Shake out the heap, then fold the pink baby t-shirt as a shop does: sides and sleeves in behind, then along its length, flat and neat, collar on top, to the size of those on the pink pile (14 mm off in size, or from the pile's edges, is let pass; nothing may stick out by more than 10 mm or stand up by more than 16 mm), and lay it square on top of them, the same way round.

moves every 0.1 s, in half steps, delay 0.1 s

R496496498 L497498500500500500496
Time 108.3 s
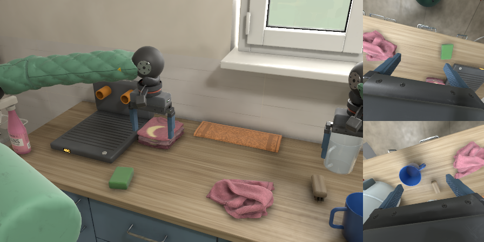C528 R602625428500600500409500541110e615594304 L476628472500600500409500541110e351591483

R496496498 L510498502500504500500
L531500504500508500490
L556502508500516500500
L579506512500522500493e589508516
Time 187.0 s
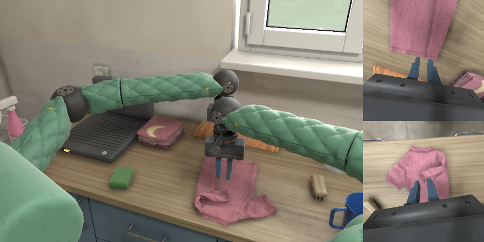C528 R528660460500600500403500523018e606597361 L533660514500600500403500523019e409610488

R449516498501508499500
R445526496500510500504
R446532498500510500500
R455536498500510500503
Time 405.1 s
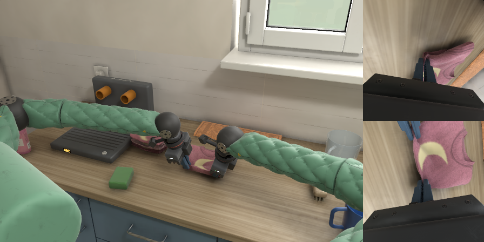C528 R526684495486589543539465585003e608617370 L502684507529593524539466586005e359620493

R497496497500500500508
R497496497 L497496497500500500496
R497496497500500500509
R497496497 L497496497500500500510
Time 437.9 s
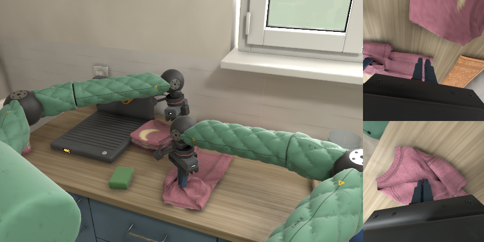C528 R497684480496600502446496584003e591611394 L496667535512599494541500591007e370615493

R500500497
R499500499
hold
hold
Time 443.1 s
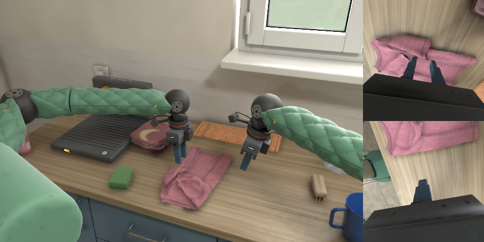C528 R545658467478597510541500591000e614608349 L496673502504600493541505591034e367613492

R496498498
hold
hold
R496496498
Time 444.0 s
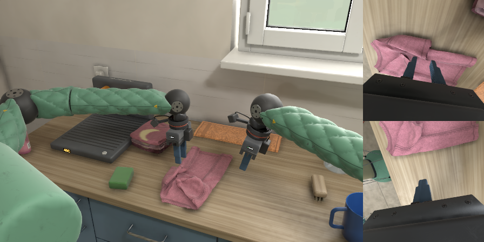C528 R544658467478597510541500591000e614608349 L496673502504600493541505591034e367613492

R496496498 L497512500501500499500
L497524503503500497500
L497530503504500499500
L497532503504500499500
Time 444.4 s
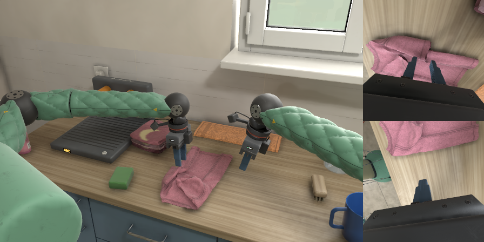C528 R544658467478597510541500591000e614608349 L496677503505600494541504591034e367615492

L499530501506500497500
L497524503
L496518501503500497500
L497508500
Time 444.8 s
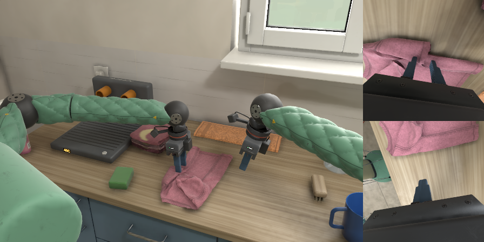C528 R544658467478597510541500591000e614608349 L496684503506600497541501591034e367618493

hold
hold
hold
L497498497499500501497
L496500496499500501490
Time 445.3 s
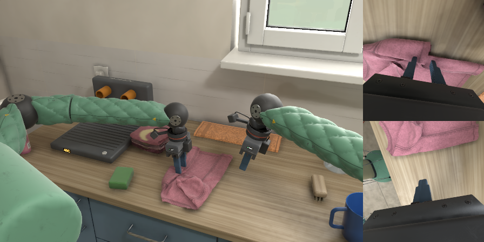C528 R544658467478597510541500591000e614608349 L496685503506600497541500591034e366618493

L495500494496500501500
L495500494496500501500
L495498494497500500493
L495498491499500501490e510502502
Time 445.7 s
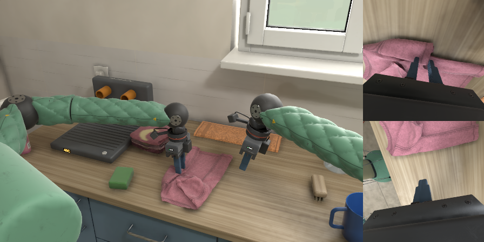C528 R544658467478597510541500591000e614608349 L495685503505600495541503591017e366619493

L493498490500500500493e508498500
L495496491500500500493e507506502
L493498493e507508502
L495496494500500500495e507506502
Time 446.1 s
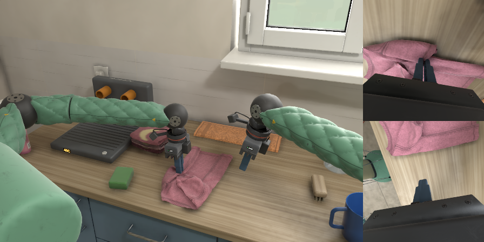C528 R544658467478597510541500591000e614608349 L494685501505600494541503591005e366618493

L495496494
L496496496
hold
hold
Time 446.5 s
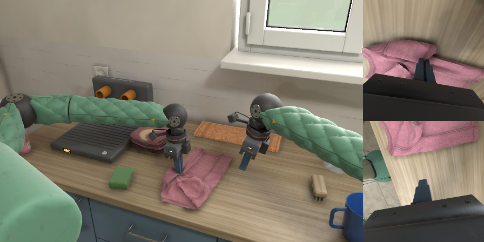C528 R544658467478597510541500591000e614608349 L494685500505600494541503591003e365617493

L497492497500502500500
L499484496501504499500
L500476494506506497500
L499472493506510497500
L502470490503514497500
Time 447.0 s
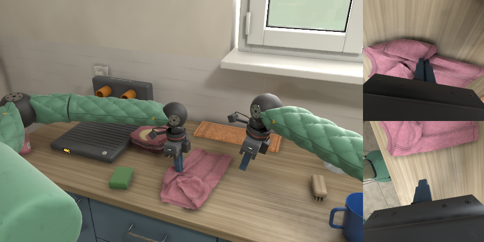C528 R544658467478597510541500591000e614608349 L494682500505600496543501590003e365616493

L505474487501518499500
L506476483501522499500
L509478481501524499500
L508484482501520499500
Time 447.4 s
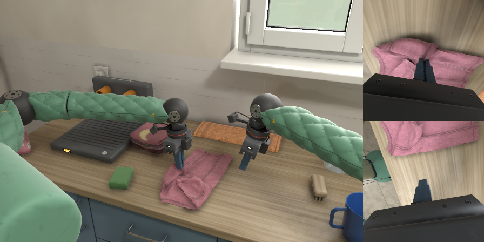C528 R544658467478597510541500591000e614608349 L495677497506600497555499584003e366614492

L505488485501514499500
L502492490
L499496496500502500500
hold
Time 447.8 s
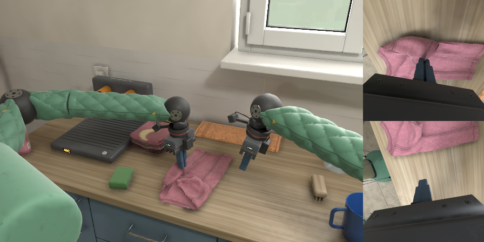C528 R544658467478597510541500591000e614608349 L497675494507600497563498577003e367614492

hold
L502496493500508500500
L506496486501516499500
L512498478501524499500
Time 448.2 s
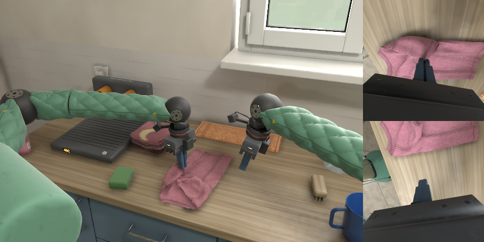C528 R544658467478597510541500591000e614608349 L498675493506600497566498575003e367614492

L514500474501530499500
L514502471503534500500
L512502472503534500500
L511502474501534499500
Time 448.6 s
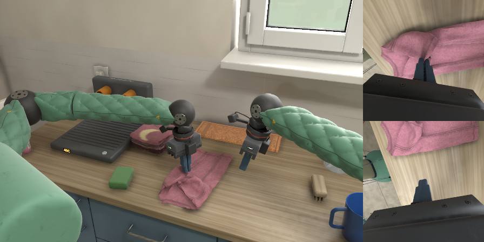C528 R544658467478597510541500591000e614608349 L501676488506600497581497558003e371615493

L510504475501532499500
L510510475503530497500
L510514475503528497500e522516504
L508518476501528499500e522516504
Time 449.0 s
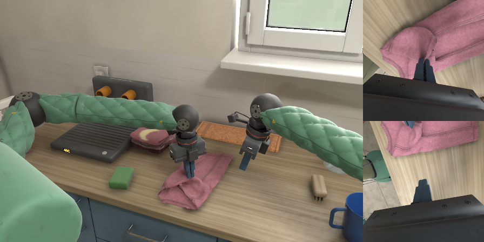C528 R544658467478597510541500591000e614607349 L504678483506600498592495538003e374616493

L507520478501528499500e520518504
L505518482501522499500
L502512487501516499500
L499504493500510500500
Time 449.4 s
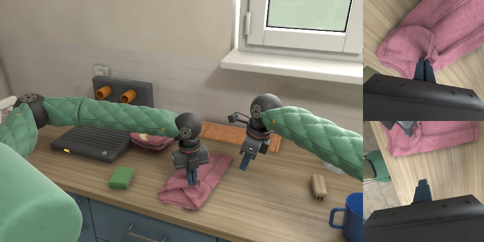C528 R544658467478597510541500591000e614608349 L505682479506600498598494521003e376618494

hold
hold
hold
L500500497
L503502494
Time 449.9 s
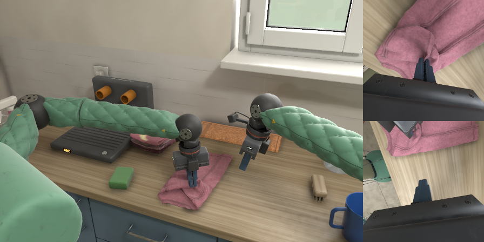C528 R544658467478597510541500591000e614607349 L506683478506600497598494518003e377619494

L503502494
L503502494
hold
L499498499
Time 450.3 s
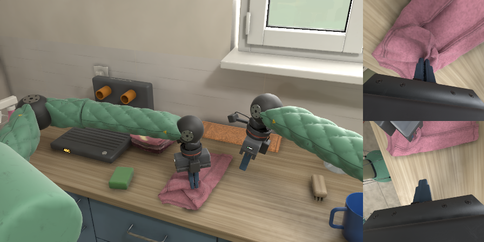C528 R544658467478597510541500591000e614607349 L507684477506600497598495518003e378619494

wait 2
L499498499500500500510
L499498499500500500505
L497498500500500500511
hold
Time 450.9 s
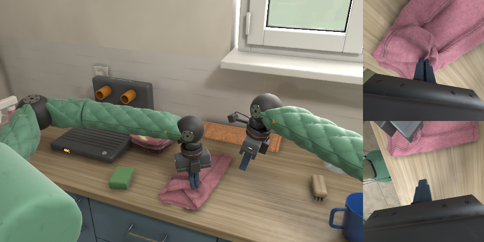C528 R544658467478597510541500591000e614607349 L507684477506600497598495518005e378619494

hold
L497498497
hold
hold
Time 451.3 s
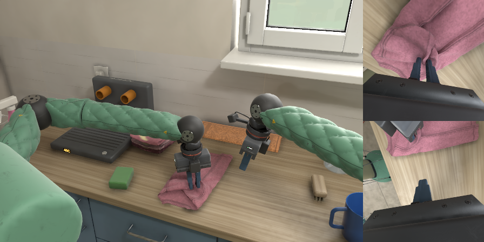C528 R544658467478597510541500591000e614607349 L507684478506600497598495518014e378619494

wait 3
L504498499
L511500500
L514500501
L514498501
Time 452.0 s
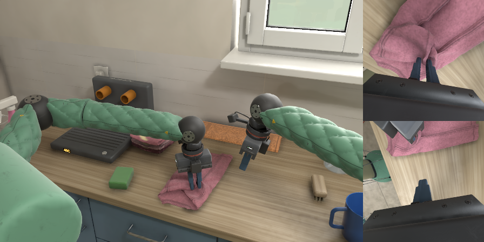C528 R544658467478597510541500591000e614607349 L508684478506600497598495518014e380620494

L508492500501498499500
L503488500501496499500
L500480500500496500500
L499474499
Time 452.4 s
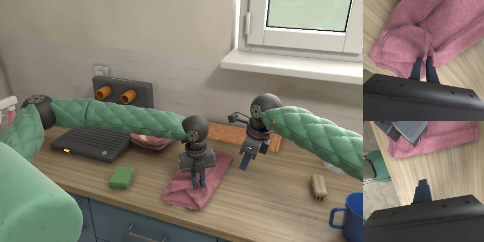C528 R544658467478597510541500591000e614607349 L510684478506600498598494520014e382619494

L499472499500498500500
L499478499
L499486499500498500500
hold
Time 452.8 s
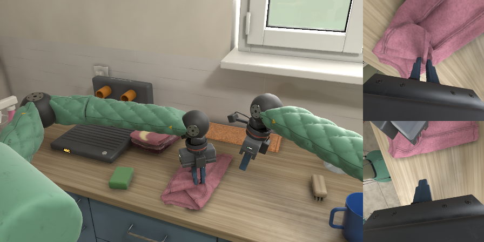C528 R544658467478597510541500591000e614607349 L511679478506600498598495521014e382617493

L497496500
hold
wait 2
R497494500 L491486505499492499497
R494494503 L484472512497484497500
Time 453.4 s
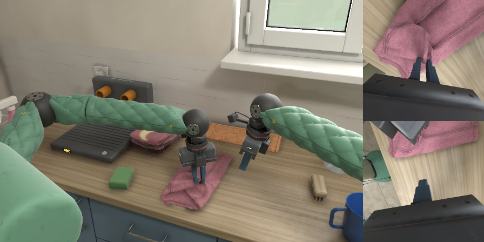C528 R544658467478597510541500591000e614607349 L511679478506600497597495522014e382617493

R490492507501500501500 L475456520496476496500
R485492511 L472450526494468497497
R482494513501500501500 L472450531494464497500
R481494518501500501500 L473452533494464497497
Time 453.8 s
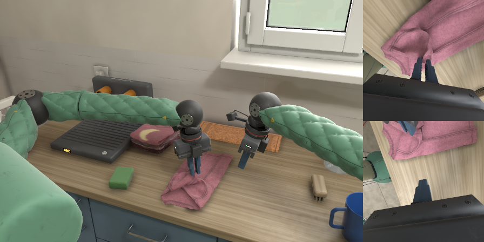C528 R543657469477597510541500591000e613607351 L507671482508600496592494538010e376614493

R478496520501500504500 L475458532494466497500
R475496523 L476464533494464497504
R475498526501500501500 L478474532496464498500e485494498
R472496529501500501500 L479480533494466500497e487494498
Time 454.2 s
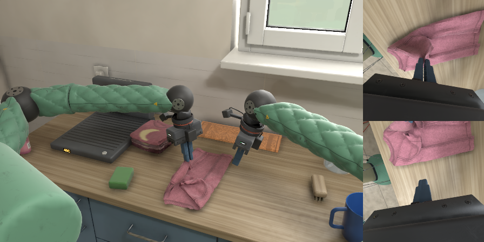C528 R538657473475596511541500591000e611607356 L502663489512599494579494561005e369611492

R468498533503500503500 L482482533493466498497
R465500538 L485484533493464498500
R461500544501500501500e472500561 L486486535494464500500
R459500546501500501500e469500564 L486488538494466500500
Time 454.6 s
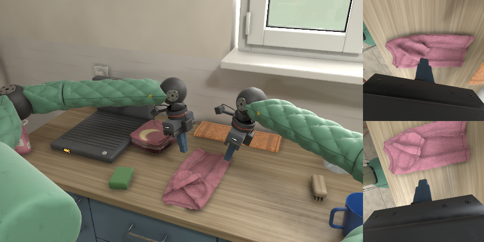C528 R532657480474596512541500591000e608607363 L498659496514599493560497580000e364609491

R463500540503500503500e474504554 L489492529494472500500
R472500529 L494494520497480500500
R485498514 L497496508500490500500
L499496501
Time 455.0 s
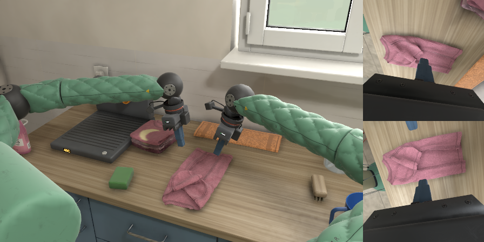C528 R525658489472595512541500591000e604606372 L496658503516598493543500590000e362609491

hold
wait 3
R499498499
R500498497
hold
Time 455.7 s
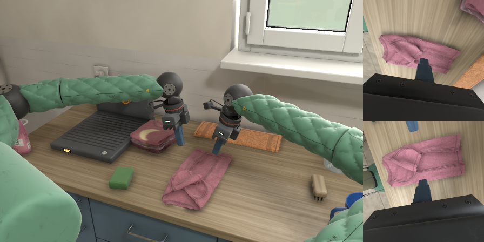C528 R525658490472595513541500591000e603606373 L496658504516599493541500591000e362609491

hold
hold
R513496499 L502500493501504501507
R530494500500500500510 L508504485501510501510
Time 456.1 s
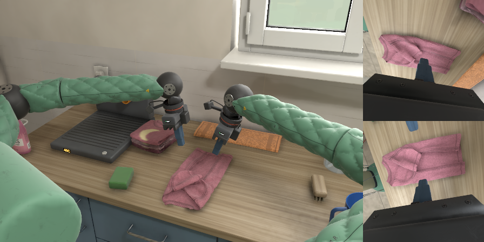C528 R525658490472595513541500591000e603606373 L496658504516599493542500591000e362609491

R547492500500500500507 L516508477504518502500
R558492504500500500505 L521512473506524503506
R559494508 L522518471506526503500
R555494512500500500503 L522522471506526503507
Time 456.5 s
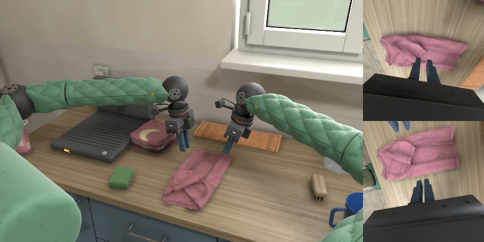C528 R536657491472595513541500591006e606608370 L500661499513599494554498584016e366609491

R547496516 L524524473506526503500
R546496520500502500505e494506517 L525524474506526503505
R541498524 L527528473506528503500
R538498530501500499505 L528530474506532503505
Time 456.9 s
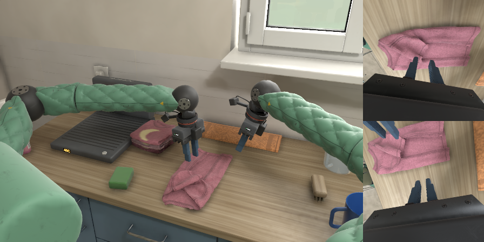C528 R547657495471595512541501591014e606609369 L506667494509599496569497572028e373611492

R534500534 L528536474504534504500
R530502535499500499507 L525540480504532504500
R520506533 L513546488506522503500
R509506527501500499504 L502546496503510500500e518528505
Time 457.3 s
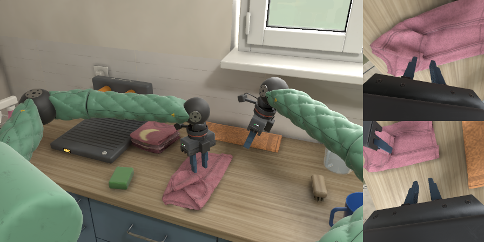C528 R554658502472595512541501591026e605610373 L512675489505600497584497554033e382614493

R501502521 L496542498500504500500e513526505
R495498513 L496530498
R497498506 L497514497
hold
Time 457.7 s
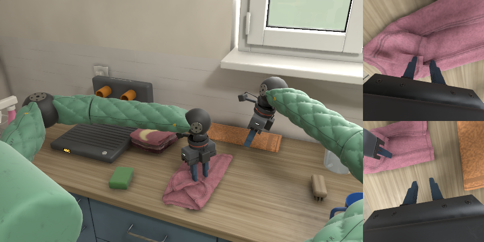C528 R555659506472595513541500591030e603611376 L512684489504600498586497551033e383617493

hold
hold
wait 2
R496496498
R494496500 L497498500
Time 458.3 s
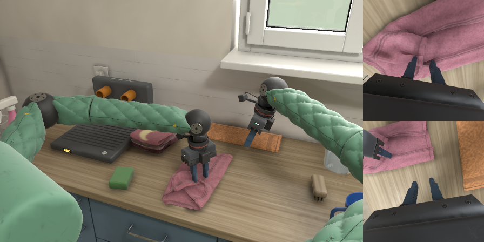C528 R555659506472595513541500591030e603611376 L512684489505600498586497551033e383618493

hold
hold
hold
L496496498500500500497
L494496497500500500491
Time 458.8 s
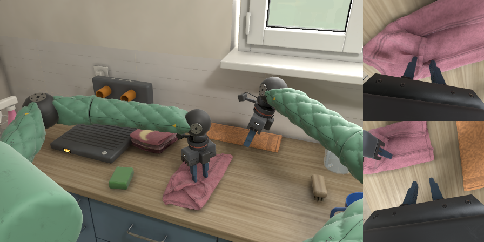C528 R555659507472595513541500591030e603611377 L512684489505600498586497551033e383618494

L493498495
L492498494501500499494
L490498495
L492496497500500500493
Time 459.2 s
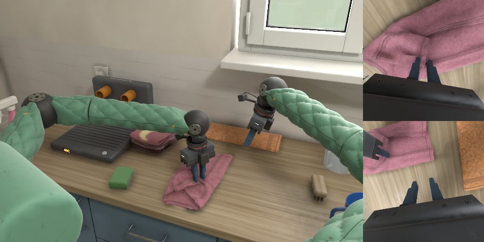C528 R555659507472595513541500591030e603611377 L511684488505600498586497551018e382618494

L492498497
L492498494500500500495
L490498495
L490496495500500500495
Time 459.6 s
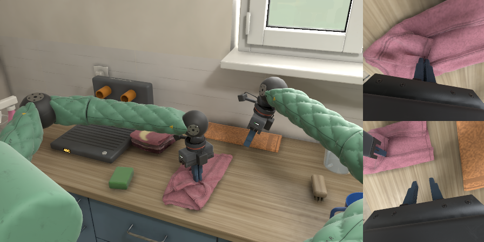C528 R555659507472595513541500591030e603611377 L510684487505600498586497551003e381618494

hold
L496496496
hold
hold
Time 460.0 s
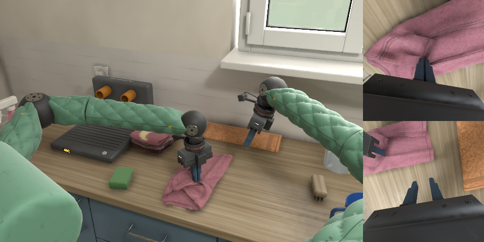C528 R555659507472595513541500591030e603611377 L509684487504600498586497551002e380617494

hold
L496490498500504500500
L495484494500506500500
L495478491501510499500
R497496497 L493478487501512499500
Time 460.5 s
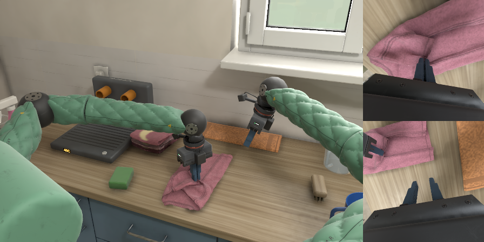C528 R555659507472595513541500591030e603611377 L508682486504600498587497548002e380617493

L491484484500516500500
L491494481500520500500
L492498477500522500500
L495498474500524500500
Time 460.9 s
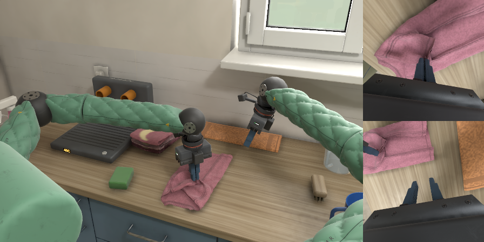C528 R555659506472595513541500591030e603611376 L507680483505600498593496537002e379616493

L495498474501524499500
L497500476501520499500
L497506479500518500500
L499512482500516500500
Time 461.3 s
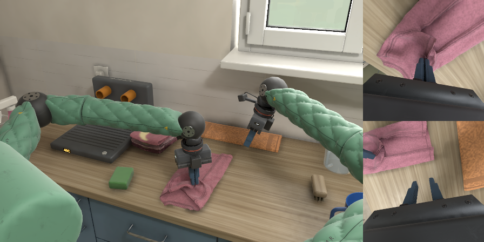C528 R555659506472595513541500591030e603611376 L507681478505600498598496521002e379617493

L499514487501512499500
L499510490501508499500
L497504494
L497500497
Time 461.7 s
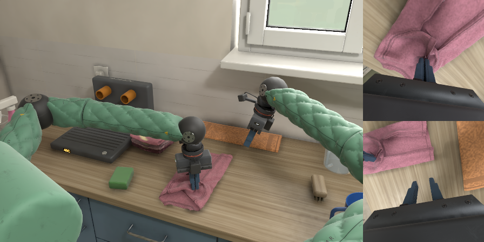C528 R555659506472595513541500591030e603611376 L507684476505600498599495513002e380619494

hold
hold
L501498499
L504500499
L506500497
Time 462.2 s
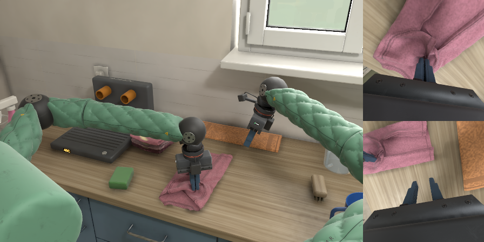C528 R555659506472595513541500591030e603611376 L508684476505600498599495514002e380619494

L506500497
hold
L500498500
hold
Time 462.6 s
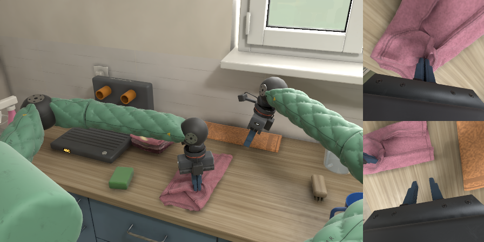C528 R555659506472595513541500591030e603611376 L509684475505600498599496514002e381619494

hold
hold
L499498499500500500510
L500498497500500500512
L501496499
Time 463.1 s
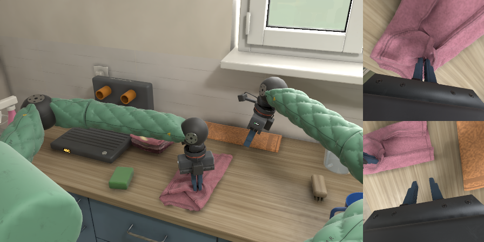C528 R555659506472595513541500591030e603611376 L509684475505600498599496514014e382619494

L501496499500500500508
L501496499
L500498500
hold
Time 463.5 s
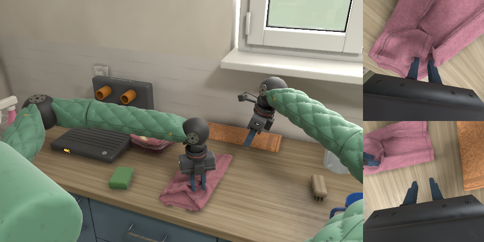C528 R555659506472595513541500591030e603611376 L510684475504600498599496514022e383619494

hold
L499496499
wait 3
L503496500
L508492500
L507486499
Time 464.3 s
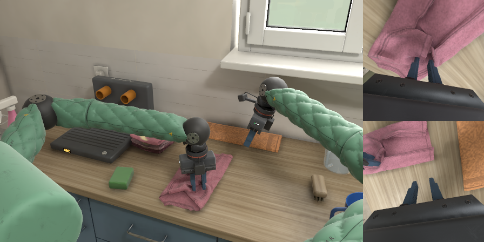C528 R555659506472595513541500591030e603611376 L511684476505600498599496514022e383619494

L503480497500498500500
L500474497
L499468499500498500500e509490498
L499462499500498500500e506488497
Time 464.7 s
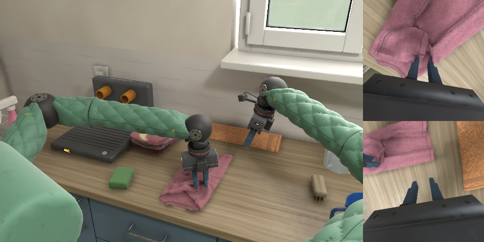C528 R555659506472595513541500591030e603611376 L512681476504600498599496515022e384618493

L499460499500496500500e506488497
L499464499
L497472500
L497482500
